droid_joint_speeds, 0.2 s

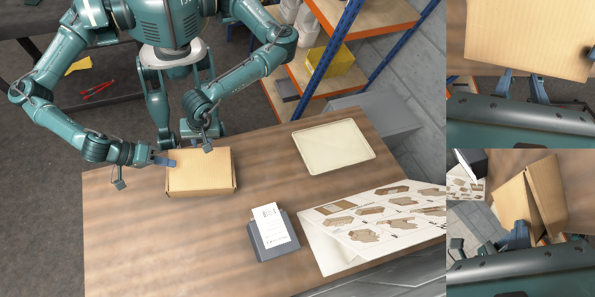R joints 66 48 -68 92 -69 53 -126, 531 -98 960, 17 79 -59, -33 -52 -79, 0. L joints 95 13 -95 82 96 -87 56, 481 9 947, -1 1 -100, -21 -98 0, 35. Torso joints 372. Base. Camera 841 -37 1623, -43 14 -89, 27 96 2

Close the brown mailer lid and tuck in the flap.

[-0.11, 0.02, -0.02, 0.03, -0.02, -0.08, -0.07, 1.00, 0.14, 0.57, 0.06, 0.62, -0.21, 0.10, 0.07, 0.72, 0.001, 0.000, 0.000, 0.00]
